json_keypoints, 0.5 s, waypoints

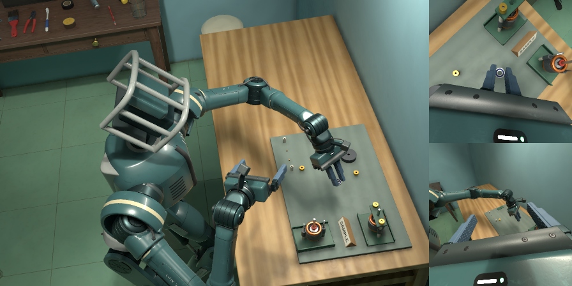R 384 -49 432, 22 94 -25, 96 -17 21, 110. L 583 182 117, 41 -32 -85, -62 -78 0, 20. Base. Camera 596 -992 1635, -22 63 -75, 97 23 -10
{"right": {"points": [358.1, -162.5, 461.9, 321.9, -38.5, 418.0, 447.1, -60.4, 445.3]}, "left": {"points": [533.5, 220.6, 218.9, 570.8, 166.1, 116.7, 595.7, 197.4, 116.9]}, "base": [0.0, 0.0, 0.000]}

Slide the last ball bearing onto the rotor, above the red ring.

{"right": {"points": [358.1, -162.6, 461.9, 321.9, -38.5, 418.0, 447.1, -60.5, 445.3]}, "left": {"points": [498.1, 93.1, 251.1, 506.7, 28.3, 149.3, 534.2, 38.7, 149.3]}, "base": [0.3, -0.2, 0.000]}
